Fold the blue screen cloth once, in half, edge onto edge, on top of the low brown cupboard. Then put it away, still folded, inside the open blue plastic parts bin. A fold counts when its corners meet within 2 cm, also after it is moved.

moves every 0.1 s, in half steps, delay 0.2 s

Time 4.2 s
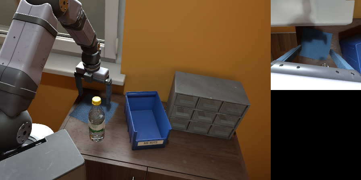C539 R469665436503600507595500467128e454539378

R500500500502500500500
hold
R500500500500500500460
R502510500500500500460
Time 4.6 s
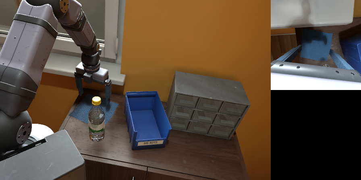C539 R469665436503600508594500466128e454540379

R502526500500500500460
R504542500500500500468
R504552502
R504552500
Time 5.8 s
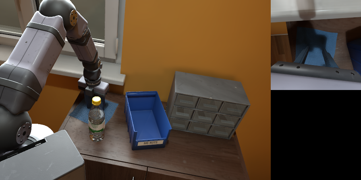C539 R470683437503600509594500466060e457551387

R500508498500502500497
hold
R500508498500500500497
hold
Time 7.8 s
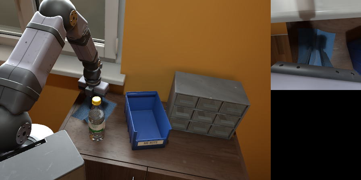C539 R470683437503600508594500465028e457551387

R500496498500500500490
R500496498500500500491
R500498498500500500485
R500500500
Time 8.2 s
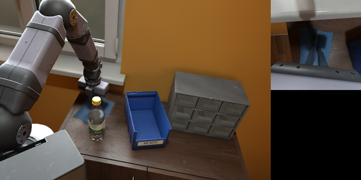C539 R470682437503600508594500465008e457551387

hold
hold
R500478500
R500454500
R500438500
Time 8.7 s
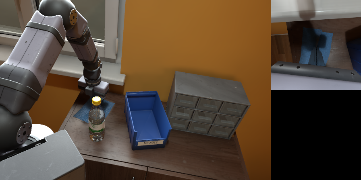C539 R470682437503600508594500465002e457551387

R500432498
R505430493
R517436486498500498500
R534456473497500494500
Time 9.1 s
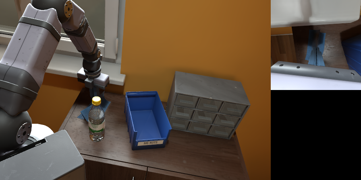C539 R470670437503600508594500465002e455543381

R547482462495500488500
R537510470495500488500
R515530489495500490500
R489542515498502498500
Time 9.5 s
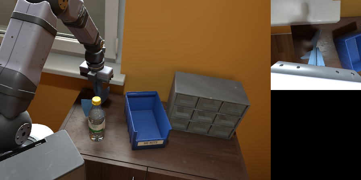C539 R475660432506600507594497465002e456536374

R469546539503500508500
R462546548505500512500
R464542549507500511500
R464542549505500508500
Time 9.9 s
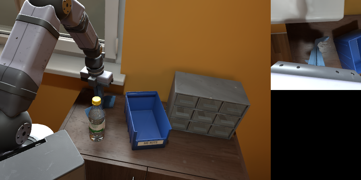C539 R475668433509599505594494465002e456542380

R464542545
R467538535
R474528522
R487518509
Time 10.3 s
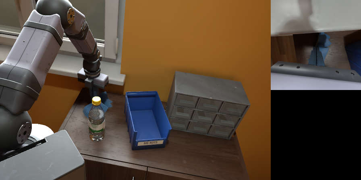C539 R467678444503600507594500465002e454551388

hold
hold
R500498500
hold
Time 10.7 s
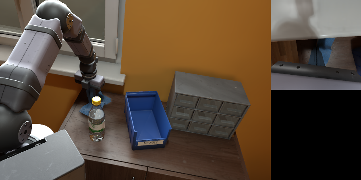C539 R464682447503600508594500465002e453555390

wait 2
R506484495
R509466489
R514448483
R518438478
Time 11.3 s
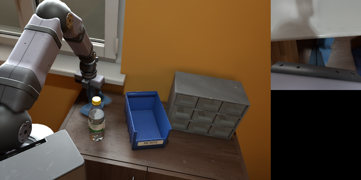C539 R464680446503600508594500465002e453554390

R524434472
R529438467
R535446461
R538456456498500498500
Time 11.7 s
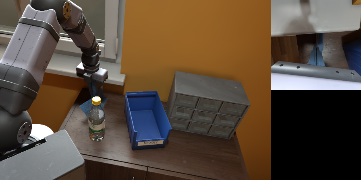C539 R467670443503600508594500465002e454544382

R540476452495500492500
R540496454495500488500
R535508463495500486500
R524510474495500488500
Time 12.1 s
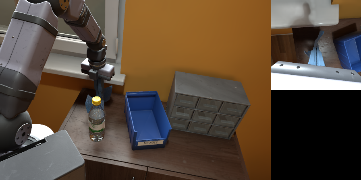C539 R476658433505600507594498465002e456536374

R511506487
R504502496
hold
hold
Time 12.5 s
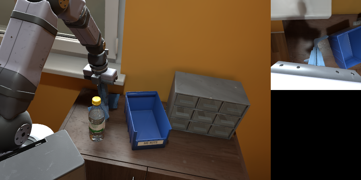C539 R482660427512599505593490465002e456535373

hold
hold
hold
hold
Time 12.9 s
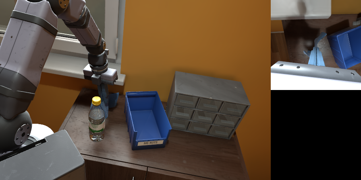C539 R482660427513599505593490465002e456535373

hold
hold
hold
hold
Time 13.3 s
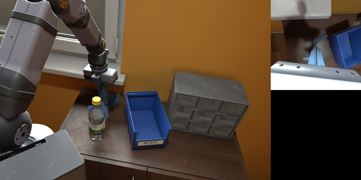C539 R482660427512599505593490465002e456535373

hold
hold
hold
hold
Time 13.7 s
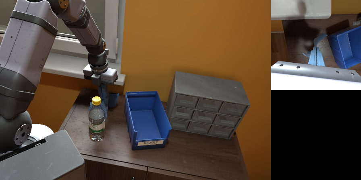C539 R482660427512599505593490465002e456535373

hold
hold
R498506502498484500500
R497512506496470500500
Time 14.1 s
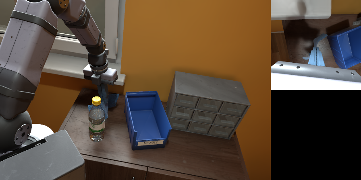C539 R482660427512599505593490465002e456535373

R491518513498472500500
R484524518500480502500
R474532524503492506500
R466538529503504510500
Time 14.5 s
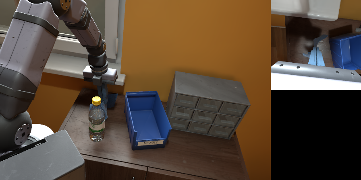C539 R481662428511599505598490481002e457537374

R463542530505512510500
R460542528505516510500
R460544524505516508500
R464544519505518506500
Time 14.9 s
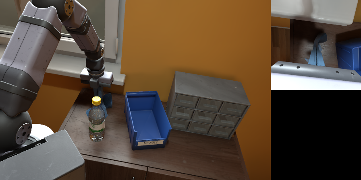C539 R474670434506600506598496480002e456543380

R469540513502516502500
R479530510500512500500
R488520503
R496506502
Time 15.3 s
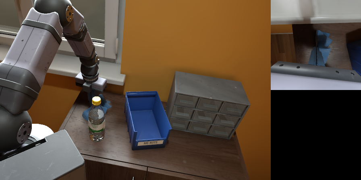C539 R466679438503600508595500468002e454549386

hold
hold
hold
R500480498495500488500
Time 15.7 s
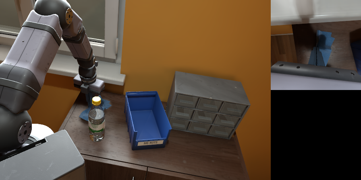C539 R465682438503600508594499465002e453551387

R500460498490500475500
R500446498485500465500
R504440500484500459500
R510438497484502455500
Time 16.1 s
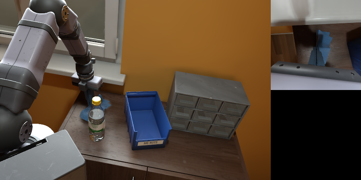C539 R465678438512599504593490466002e450549387

R512438495484502455500
R510444495484500461500
R508456497487500471500
R506476497492500483500
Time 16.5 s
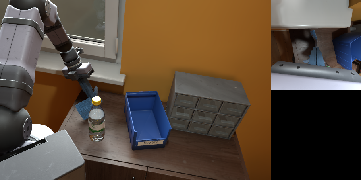C539 R466666438539592495586461468002e439548387

hold
hold
hold
hold
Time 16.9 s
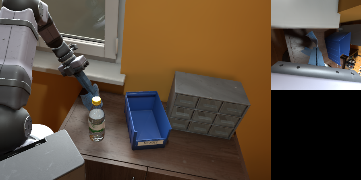C539 R468658437556582489578444471002e435550388

hold
hold
hold
hold
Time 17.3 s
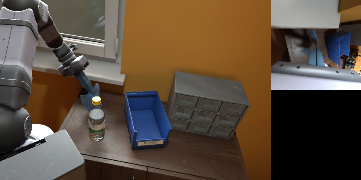C539 R468658437555583489578444471002e435550388

hold
hold
hold
hold
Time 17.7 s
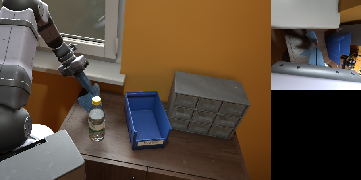C539 R468658437555583489578444471002e435550388

hold
hold
hold
hold
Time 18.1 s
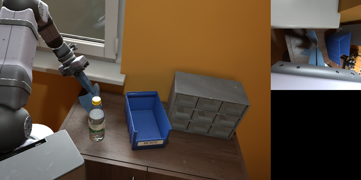C539 R468658437555583489578444471002e435550388

hold
hold
hold
hold
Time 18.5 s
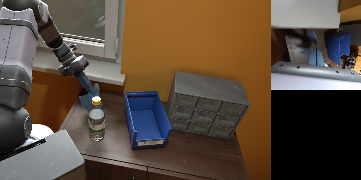C539 R468658437555583489578444471002e435550388

hold
hold
hold
hold
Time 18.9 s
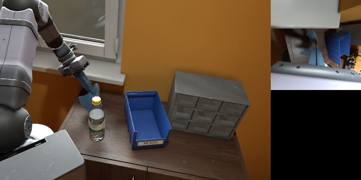C539 R468658437555583489578444471002e435550388

hold
hold
hold
hold
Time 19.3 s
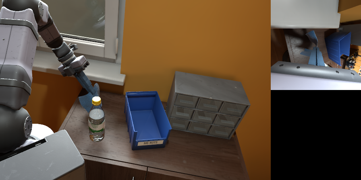C539 R468658437555583489578444471002e435550388

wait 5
R512502495505500508500
R523502488508500517500
R529502485508500523500
R531502485508500525500
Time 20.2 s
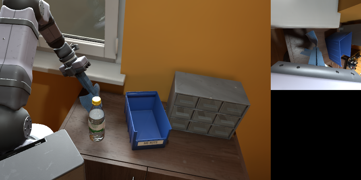C539 R468658437554584490579446471002e436548387

R529502485510500523500
R529502485510500523500
R529502483508500523500
R531502485508500523500
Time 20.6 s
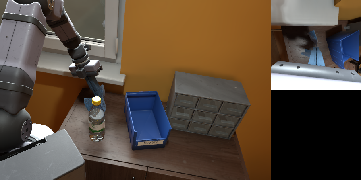C539 R476659433536593496588465467002e445541381

R527502488508500521500
R523500490508500517500
R513500493505500510500
hold
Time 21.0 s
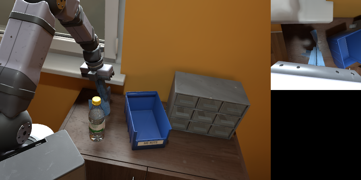C539 R482659430519598502592483466002e453537376

hold
hold
hold
hold
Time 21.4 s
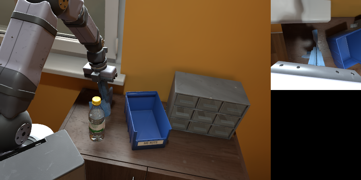C539 R483659430516599504593486465002e455537375

hold
hold
hold
hold
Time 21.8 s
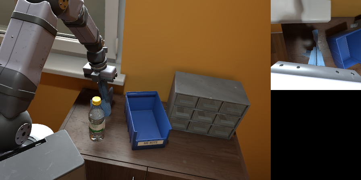C539 R483659430516599503593486466002e455537375

hold
hold
hold
hold
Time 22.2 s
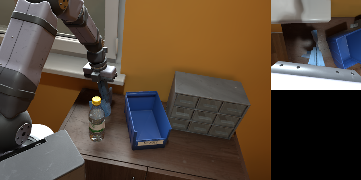C539 R483659430517599503593486465002e455537375

hold
hold
hold
hold
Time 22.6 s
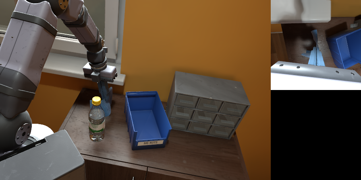C539 R483659430517599503593486465002e455537375

hold
hold
R498504500498484502500
R498508502496466504500
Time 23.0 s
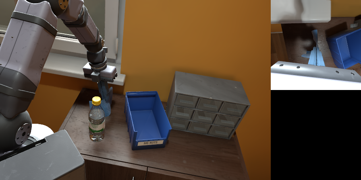C539 R483659430517599503593486465002e455537375

R497514506496460504500
R493518511497464506500
R486524519499478506500
R476530526503492506500
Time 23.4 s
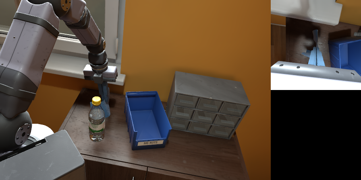C539 R482662431513599504599488488002e456538375

R469534531505502508500
R465536533505510512500
R463538533505516512500
R463540531505520508500
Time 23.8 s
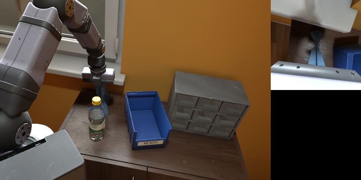C539 R476668436507600506600494493002e457542380

R462540528505524506500
R464538521502526504500
R469534517502524502500
R475528512502520502500
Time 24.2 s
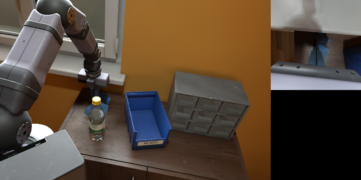C539 R468677443503600508597499476002e455549386

R486514505
R496504500500504500500
hold
R500500500
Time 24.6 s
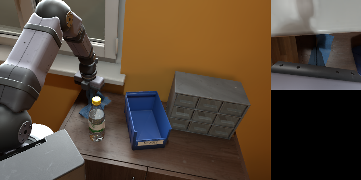C539 R464682445503600508594500465002e453554389

hold
R502496500
R506482495500498500500
R511466491500494500500
R515448489500492500500
